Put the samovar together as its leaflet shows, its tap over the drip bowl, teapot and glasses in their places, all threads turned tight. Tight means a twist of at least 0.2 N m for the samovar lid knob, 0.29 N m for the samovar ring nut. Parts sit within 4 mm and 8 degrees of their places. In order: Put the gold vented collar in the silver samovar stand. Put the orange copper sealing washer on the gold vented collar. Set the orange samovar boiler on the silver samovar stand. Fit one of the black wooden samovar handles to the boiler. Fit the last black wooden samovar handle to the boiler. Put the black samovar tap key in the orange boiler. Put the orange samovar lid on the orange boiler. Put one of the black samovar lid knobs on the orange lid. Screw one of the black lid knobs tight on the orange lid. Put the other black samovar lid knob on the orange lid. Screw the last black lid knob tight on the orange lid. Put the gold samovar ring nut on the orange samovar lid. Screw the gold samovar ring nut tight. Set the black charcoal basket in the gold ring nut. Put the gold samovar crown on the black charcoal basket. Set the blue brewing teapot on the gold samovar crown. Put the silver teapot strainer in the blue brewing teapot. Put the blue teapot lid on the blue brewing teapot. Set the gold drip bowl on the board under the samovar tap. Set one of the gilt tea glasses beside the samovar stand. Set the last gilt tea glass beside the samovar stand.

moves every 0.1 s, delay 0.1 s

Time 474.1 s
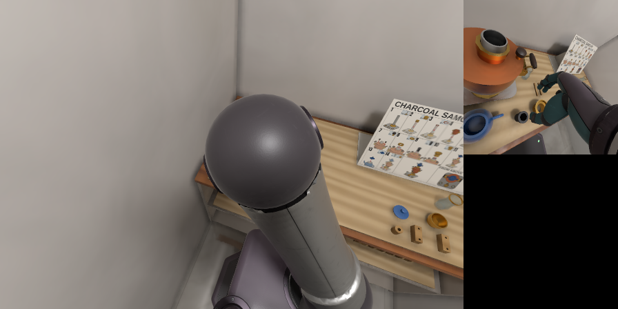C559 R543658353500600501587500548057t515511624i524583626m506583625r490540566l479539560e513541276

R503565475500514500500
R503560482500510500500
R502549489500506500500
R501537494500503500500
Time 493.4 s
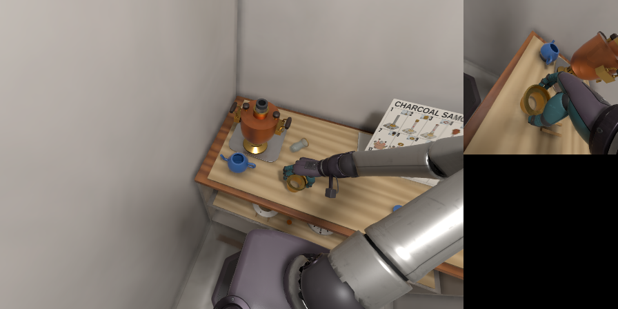C559 R569693338500600500410500544070t515504625i524590625m506589625r490541557l478541552e612564290

R491467512e476474499
R489457517e467467497
R485448521e461462495
R484443524e458463492
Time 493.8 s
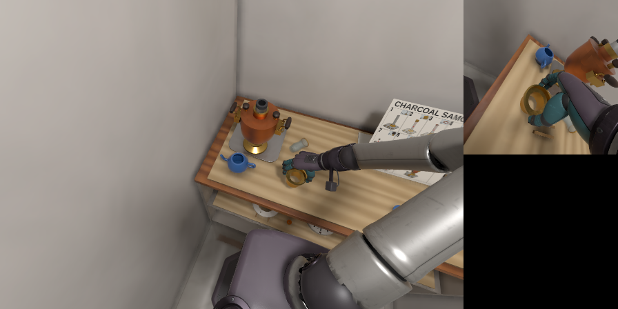C559 R567684341500600500410500544070t515504625i524590625m506589625r490542556l478542551e605556290

R482440525e458465490
R482440526e459470489
R481440527e462474489
R481440528e466479490
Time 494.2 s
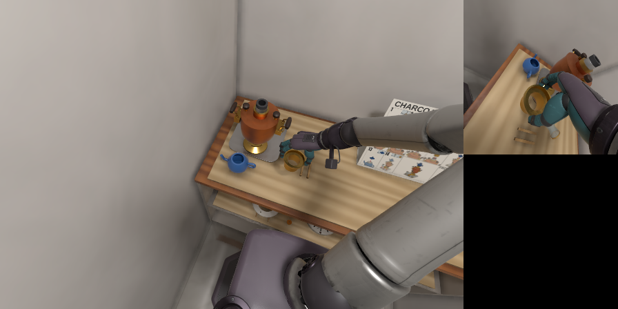C559 R561665350500600500410500544070t515504625i524590625m506589625r490542556l478542551e592544286

R480441528e470483491
R480442529e473486493
R479443530
R479443532
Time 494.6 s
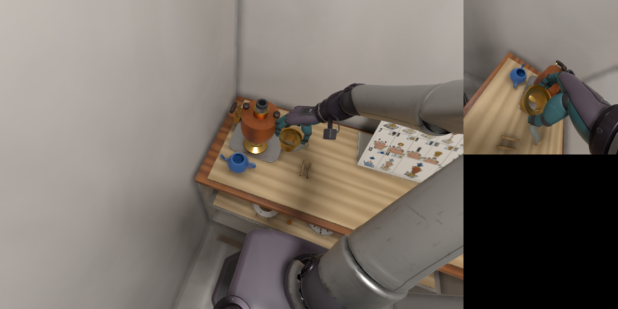C559 R554645360500600500410500544070t515504625i524590625m506589625r490542556l478542551e581537282

R477446534
R475451538
R471461543
R468474547
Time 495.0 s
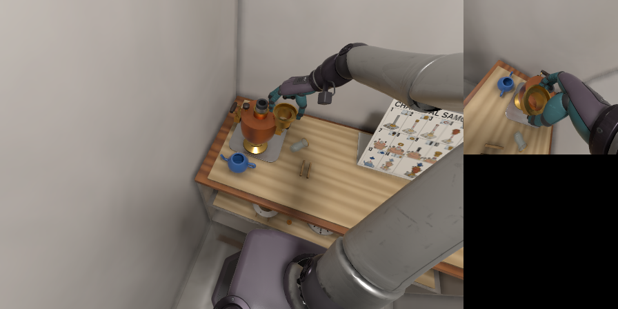C559 R547627371500600500410500544070t515504625i524590625m506589625r490542556l478542551e575536283

R468491546
R471506541
R478515530
R486518518
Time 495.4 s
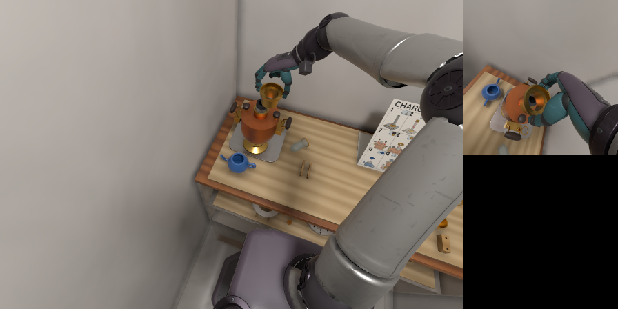C559 R536622387500600499410501544070t515504625i524590625m506589625r490542556l478542551e572541295

R494513508
hold
hold
hold
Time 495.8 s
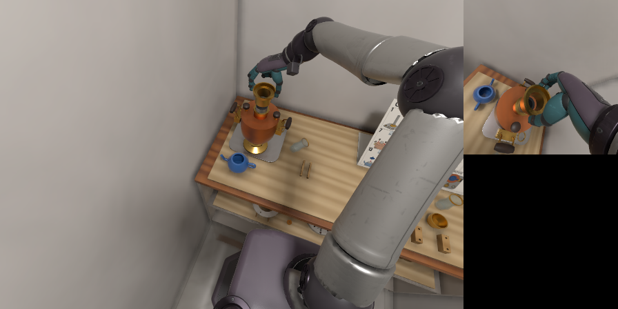C559 R532627392500600500410500544070t515504625i524590625m506589625r490542556l478542551e571545300

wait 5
R501499498
hold
hold
R501498498
hold
hold
R501502498501500500500
R501505498
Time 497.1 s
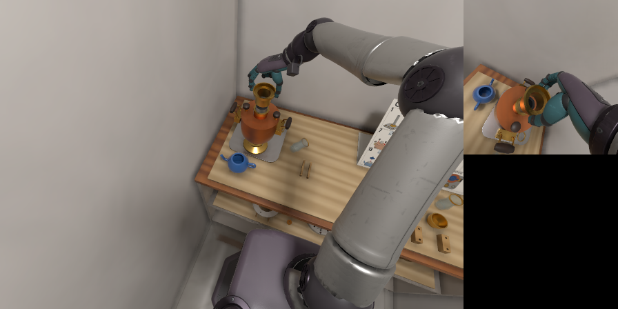C559 R532627391500600500410500544070t515504625i524590625m506589625r490542556l478542551e571545300

R501507498
R501507498
R500508498
R500510498
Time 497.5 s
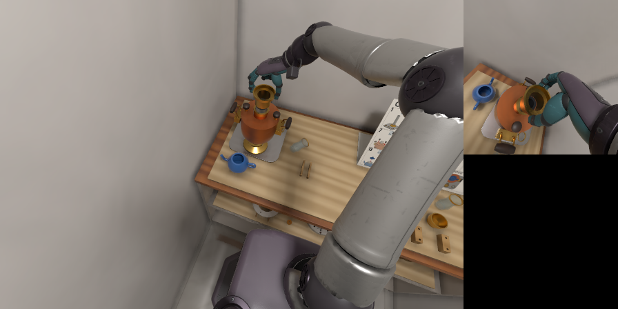C559 R533629391500600501410500544070t515504625i524590625m506589625r490542556l478542551e572545301

R500513499
R501514499
R501512499
R501509498
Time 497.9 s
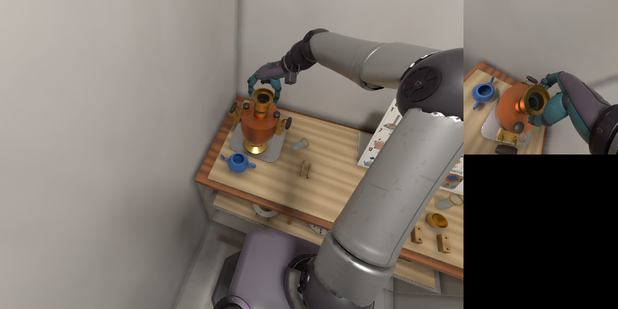C559 R532634391500600501410500544070t515504625i524590625m506589625r490542556l478542551e573547302

R500505498
hold
hold
hold
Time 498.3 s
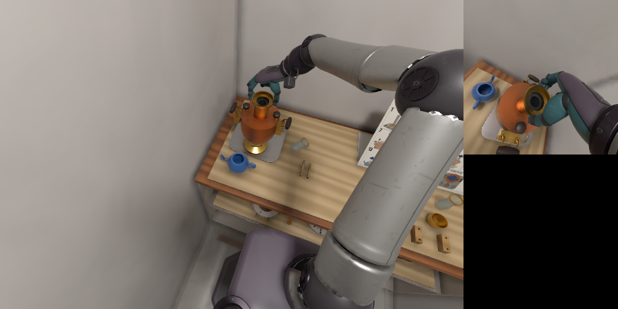C559 R532636391500600501410500544070t515504625i524590625m506589625r490542556l478542551e573547303

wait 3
R501499499t500512500i500494500m500494499
Rt501500500i500499500m500499500
Rt500498500i500502500m500502500
Rt500496500i500504500m500504500
R501499498t500491500i500510500m500511500r500499502l500499501
Rt500491500r500497503l501498505
Rt500494500i500505500r500499506l500499503
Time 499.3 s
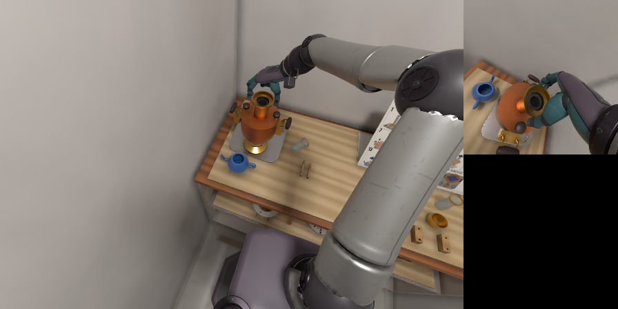C559 R532636391500600501410500544086t515496625i524598625m506597626r490541557l478542552e573548303

Rm500502500r500499504l501498506
R501495499t500501500r500500503
R501488499r500500502
R501481499r500500502l500500502
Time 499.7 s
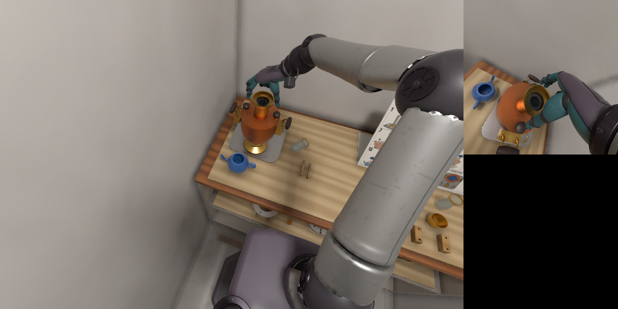C559 R532636391500600501410500544092t515493625i524601625m506601625r490540562l479539558e573547303

R500478498r500500502
R500481498r500500502
Rr500500502
hold
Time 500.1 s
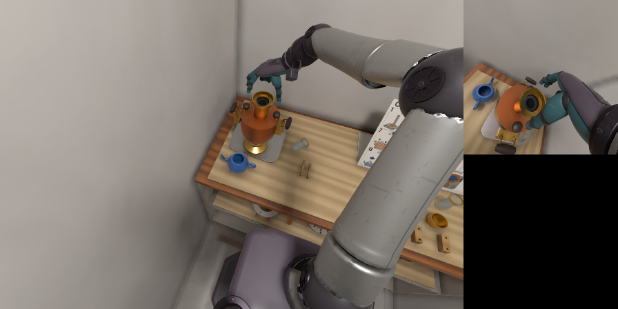C559 R532629391500600501410500544092t515493624i524601625m506601625r490540565l478539559e572546301

hold
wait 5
Rt500498500i499501500r500499505l501499501
Rt500497499i498503499m499502500r499501525l501497515
Rt500495499i498505499m498504500r496526550l499510538
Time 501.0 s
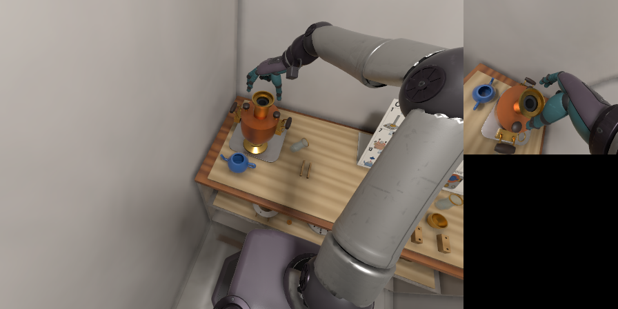C559 R532629391500600501410500544094t515492624i523601625m506601625r490539568l479539560e572545301

Rt500496499i498504499m498505500r496553551l494542547
Rr498564531l492563530
Rl494553508
Rr501518498l499527495
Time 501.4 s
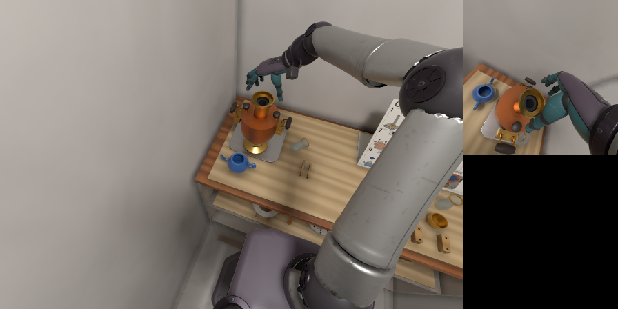C559 R532629391500600501410500544096t515488623i521606624m504606626r487594624l473586610e572545301

Rr501507498l500511494
R497495497500502500500r500504499l500506497
R490488494500504500500
R480485485500511500500l500501500
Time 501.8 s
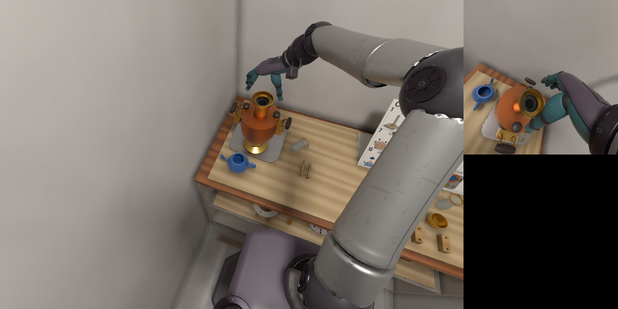C559 R532628391500600501411500545096t515488623i521606624m504606625r488606622l472604602e572545300

R469486472500519500500l500501500
R463493460500528500500
R462502452500535500500
R468509452500537500500
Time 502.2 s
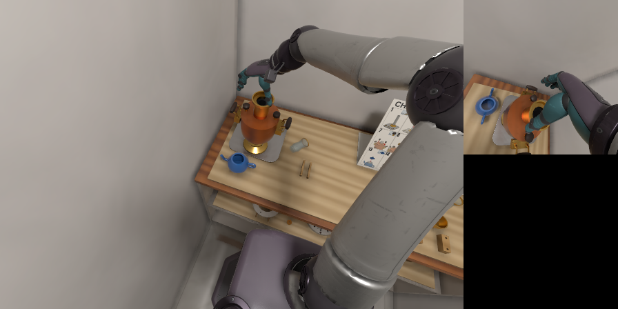C559 R522625382501600500423500564096t515488623i521606624m504606625r487607622l472605602e565538291

R476513456501536500500
R482513462501533500500
R487513466501530500500
R490513469500527501500
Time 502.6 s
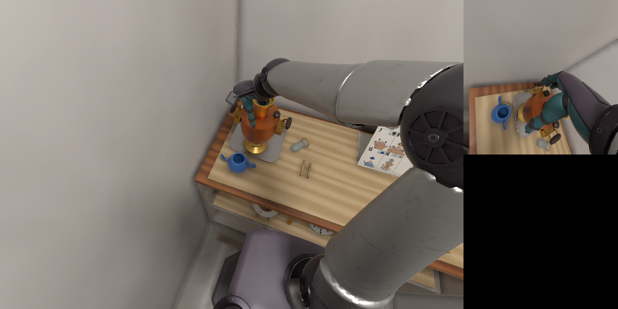C559 R514629368501600500456500590096t515488623i521606624m504606625r487607622l472605602e552530275

R492513471500526501500e473497477
R493514472500526501500e475499480
R495515472500527500500
R497516472500527500500
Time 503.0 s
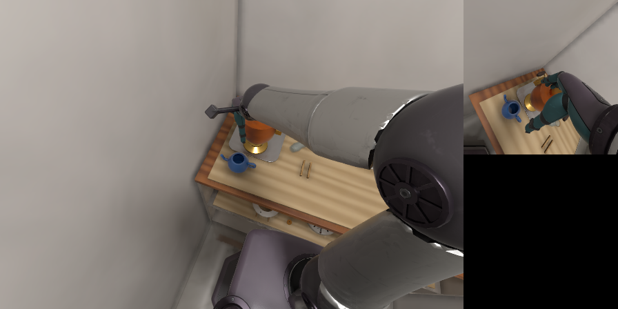C559 R511634358500600500485500599096t515488623i521606624m504606625r487607622l472605602e543528267

R500519471501529500500
R504525468501534500500
R508532468501538500500
R512540474501541500500
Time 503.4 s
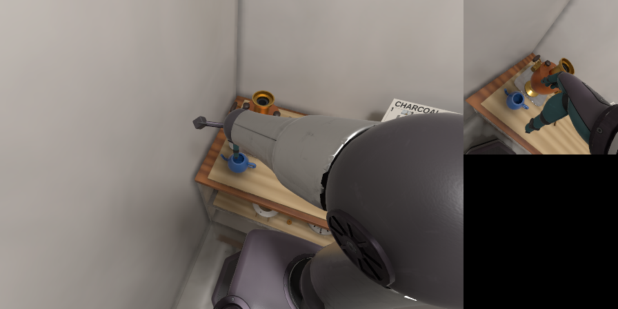C559 R511642349500600500520500598096t515488623i521606624m504606625r487607622l472605602e534529261

R513548485501542500500
R510555502500542500500
R505560519500540500500
R499561533500534500500
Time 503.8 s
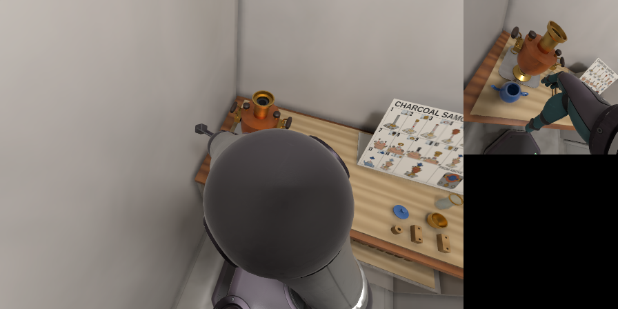C559 R515658345500600501563500578096t515488623i521606624m504606625r487607622l472605602e514536264

R495560540500525500500
R492554541500514500500
R492547536
R493538527
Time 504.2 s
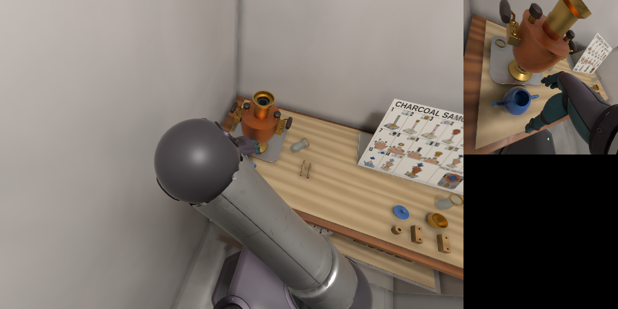C559 R513678358501600500582499557096t515488623i521606624m504606625r487607622l472605602e497555282

R496528517
R498515509
hold
R500501500
